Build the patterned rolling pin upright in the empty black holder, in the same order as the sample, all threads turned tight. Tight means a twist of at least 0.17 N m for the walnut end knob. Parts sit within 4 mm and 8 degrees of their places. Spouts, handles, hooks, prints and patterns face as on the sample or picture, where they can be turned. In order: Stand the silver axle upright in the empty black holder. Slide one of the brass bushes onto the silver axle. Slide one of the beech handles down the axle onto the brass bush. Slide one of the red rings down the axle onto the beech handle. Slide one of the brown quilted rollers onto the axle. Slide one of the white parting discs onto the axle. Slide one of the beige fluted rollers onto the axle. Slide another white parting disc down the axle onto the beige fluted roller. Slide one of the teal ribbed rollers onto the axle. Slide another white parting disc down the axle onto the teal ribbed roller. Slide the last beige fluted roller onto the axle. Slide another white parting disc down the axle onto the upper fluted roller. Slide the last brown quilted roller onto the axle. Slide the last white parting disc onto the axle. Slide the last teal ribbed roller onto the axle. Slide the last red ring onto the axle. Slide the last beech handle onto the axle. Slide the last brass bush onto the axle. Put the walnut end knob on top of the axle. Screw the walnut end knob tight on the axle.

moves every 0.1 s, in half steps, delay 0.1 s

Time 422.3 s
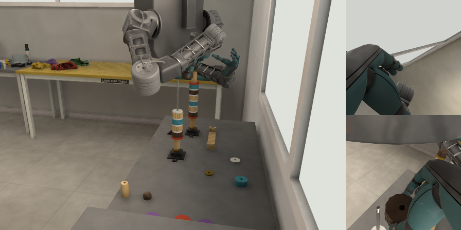C520 R518567579461592496490501600031t515514624i515576625m506545563r490544556e479556505 L564550613433437461433529568096t515512623i521394624m504394625r487393622e518569708

hold
R500500500
R496500501
R492500500
R488500499501500502500
R488500499
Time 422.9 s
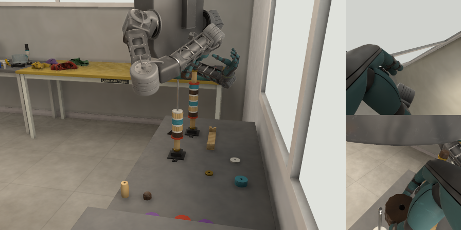C520 R517567579461592496491500600031t515514624i515576625m506545563r490544556e477556505 L564550613433437461433529568096t515512623i521394624m504394625r487393622e518569708

R487500501
R487500501
R488500499
R490500499
R490500499
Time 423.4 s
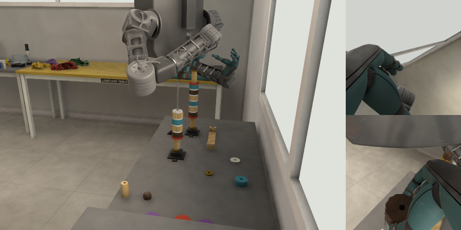C520 R514567579460592497491500600031t515514624i515576625m506545563r490544556e475556504 L564550613433437461433529568096t515512623i521394624m504394625r487393622e518569708

R490500499
R488500499
R488500499502500501500
R488502499
R490502499
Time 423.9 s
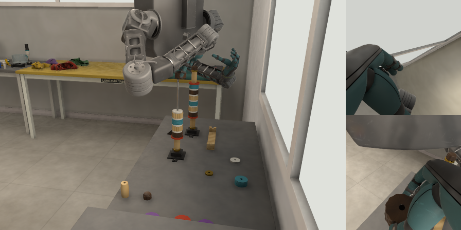C520 R511567579460592497491499600031t515514624i515576625m506545563r490544556e471556504 L564550613433437461433529568096t515512623i521394624m504394625r487393622e518569708

R490502499
R492502498
R494504498
R498506499
R500506500
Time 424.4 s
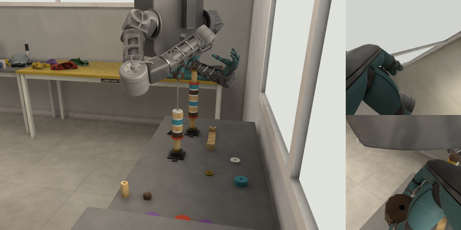C520 R509568578460592497491499600031t515514624i515576625m506545563r490544556e469557504 L564550613433437461433529568096t515512623i521394624m504394625r487393622e518569708

R500506500
hold
R500504500
hold
R500504500
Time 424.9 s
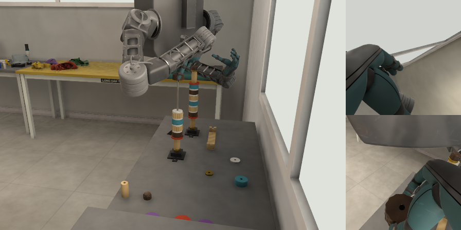C520 R509569578460592497491499600031t515514624i515576625m506545563r490544556e468557504 L564550613433437461433529568096t515512623i521394624m504394625r487393622e518569708

hold
R500504500
R500506500
R499508502
R499506502
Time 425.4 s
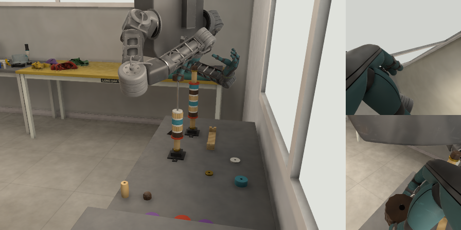C520 R509571578460592497491499600031t515514624i515576625m506545563r490544556e468557504 L564550613433437461433529568096t515512623i521394624m504394625r487393622e518569708

hold
hold
R501502498
R500510500
R500520500
R500534500
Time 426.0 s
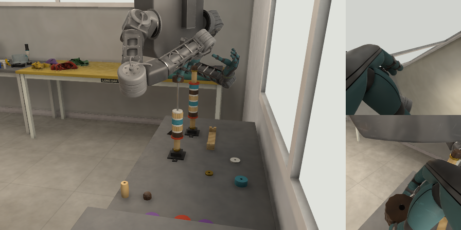C520 R509573579460592497490499600031t515514624i515576625m506545563r490544556e467558505 L564550613433437461433529568096t515512623i521394624m504394625r487393622e518569708

R500546500
R500562500
R501574498
R500578500
R500576500
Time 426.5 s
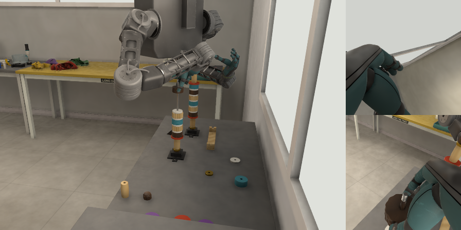C520 R509589578460592497491499600031t515514624i515576625m506545563r490544556e461563508 L564550613433437461433529568096t515512623i521394624m504394625r487393622e518569708

R500566500
R501556498
R500544500
R500534500
R500522500
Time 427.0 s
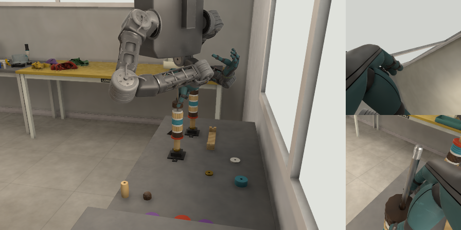C520 R509604578460592497491499600031t515514624i515576625m506545563r490544556e458566511 L564550613433437461433529568096t515512623i521394624m504394625r487393622e518569708

R500512500500502500500
R500504500
R500502500
hold
hold
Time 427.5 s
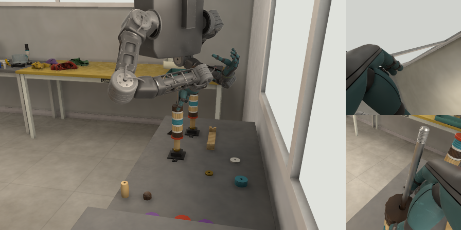C520 R509607578460592498491499600031t515514624i515576625m506545563r490544556e457566511 L564550613433437461433529568096t515512623i521394624m504394625r487393622e518569708

Rt501509499i501491499
Rt500503500i500497500
Rt500499500i500501500
Rt500497500i500503500
Rt500495500i500505500
Rt500486500i500518500m500499505r500498504
Rt500477499i500523500m500500506r500497506
Ri500519499m500500506r500497507
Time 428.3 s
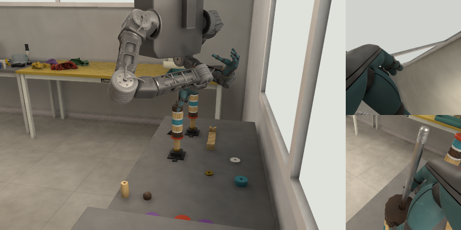C520 R509607578460592498491499600054t515500625i515594626m506544567r490542559e457566511 L564550613433437461433529568096t515512623i521394624m504394625r487393622e518569708

Rm500500506r500499505
Rt500496499i500505499m500499505r500500504
hold
Rm500500502r500500502
R502500501t500505501i500498501
R516496500t500517501i500488501
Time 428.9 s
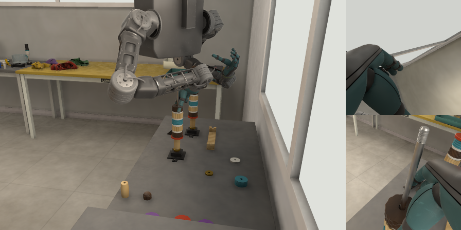C520 R509607578460592498491499600071t515487623i515604624m506543574r490540566e457566511 L564550613433437461433529568096t515512623i521394624m504394625r487393622e518569708

R537494502500502500500t500516501
R562496500500512500500t500513500i500488500
R581502499500522500500i500490500
R578512494500528500500t500506500i500495500
R567522489499532498500t500505500i500496500
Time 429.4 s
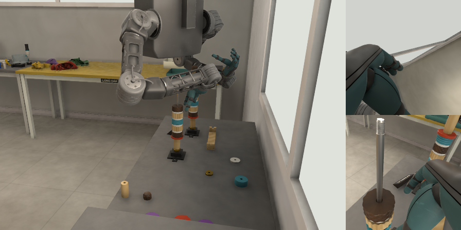C520 R523606578460592502502499600044t515506624i515586626m506544574r490540566e467569513 L564550613433437461433529568096t515512623i521394624m504394625r487393622e518569708

R554528485499536498500t500507500i500497500
R547530486500536500500t500501500i500499500
R543534485500534500500t500505500i500495500
R543538485501534498500t500499500i500499500
R544542481501534498500
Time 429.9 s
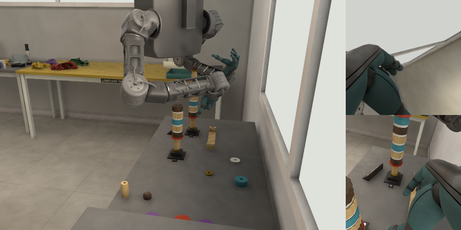C520 R537615575463592514534499594035t515513624i515582626m506544574r490540566e466571515 L564550613433437461433529568096t515512623i521394624m504394625r487393622e518569708

R547546477498534499500i500502500
R556550478498536499500
R562556477499536498500
R566560476501534498500
R569562473500534500500
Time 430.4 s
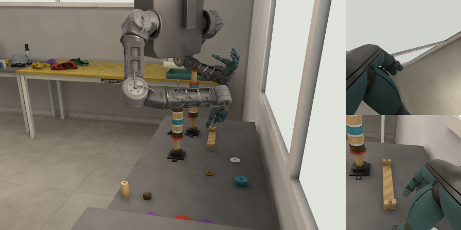C520 R552628569470592525562499578037t515511624i515583626m506544574r490540566e468575519 L564550613433437461433529568096t515512623i521394624m504394625r487393622e518569708

R567560474498534499500
R562558475499534498500
R556552478499536498500e520512518
R551548480498536499500
R544544483498534499500
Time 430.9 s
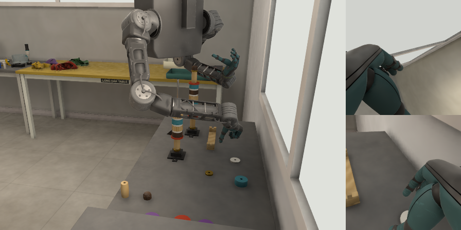C520 R569644562479592533584500554037t515511624i515583626m506544574r490540566e475579525 L564550613433437461433529568096t515512623i521394624m504394625r487393622e518569708

R539542486498534499500
R535544486498536499500
R533548486499536498500
R523548490499528498500
R514544495500516500500
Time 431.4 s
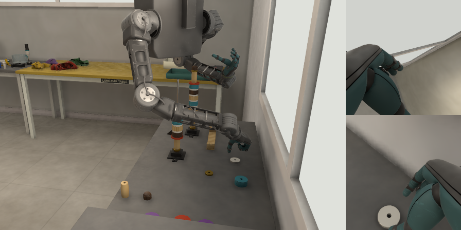C520 R580656558491592537597500525037t515511624i515583626m506544574r490540566e477583532 L564550613433437461433529568096t515512623i521394624m504394625r487393622e518569708

R507530498500508500500
R504512499
hold
hold
hold
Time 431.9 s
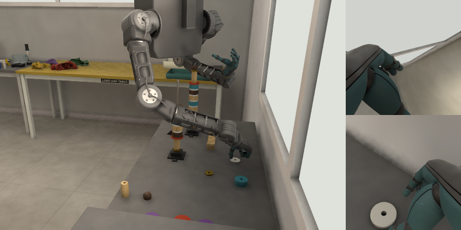C520 R581661558493592538598500520037t515511624i515583626m506544574r490540566e479584534 L564550613433437461433529568096t515512623i521394624m504394625r487393622e518569708

R499502502
R498504506
R497506510
R497506510
R497506510
R497506510499500502500
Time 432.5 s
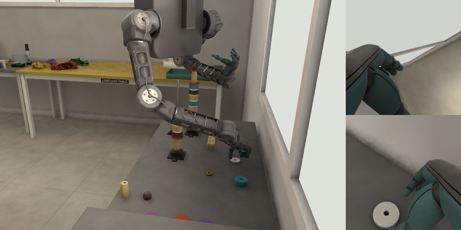C520 R581662559493592538598500520037t515511624i515583626m506544574r490540566e478585535 L564550613433437461433529568096t515512623i521394624m504394625r487393622e518569708

R497508510
R498508508
R498508508
R498508508
R498508508
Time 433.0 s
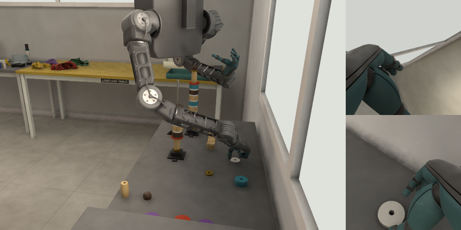C520 R580664562492592538598501520037t515511624i515583626m506544574r490540566e479585536 L564550613433437461433529568096t515512623i521394624m504394625r487393622e518569708

R498508508
R498510508
R498510506
R498508506
R499508504
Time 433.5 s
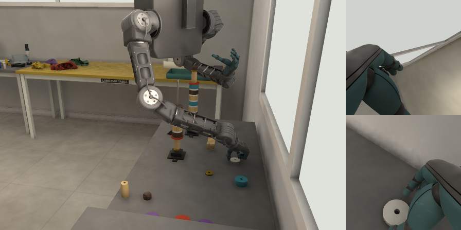C520 R580667564492592538598501520037t515511624i515583626m506544574r490540566e479586537 L564550613433437461433529568096t515512623i521394624m504394625r487393622e518569708

R499508502
R500506500
R500504500
R500504500
R500504500
